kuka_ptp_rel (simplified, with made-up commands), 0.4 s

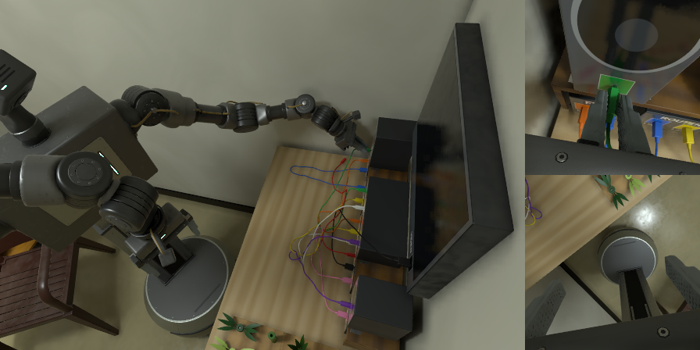R joints 147 -12 -131 96 -28 50 -155, 453 40 468, 0 0 -100, 1 -100 0, 110. L joints 12 47 30 63 -43 -33 -140, 531 781 164, 69 32 -65, 42 -91 0, 13. Torso joints 856. Base. Camera 835 32 1084, -47 37 -80, 74 66 -13

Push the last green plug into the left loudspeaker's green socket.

R: PTP_REL {A1 -0.10, A2 -0.09, A3 -0.08, A4 -0.20, A5 0.00, A6 0.10, A7 -0.08}
L: PTP_REL {A1 1.78, A2 0.30, A3 -1.35, A4 -2.33, A5 0.90, A6 0.82, A7 -1.14}
L: GRIP(0.3)
SET_base({forward 0.0, left 0.0, turn_left 0.04})
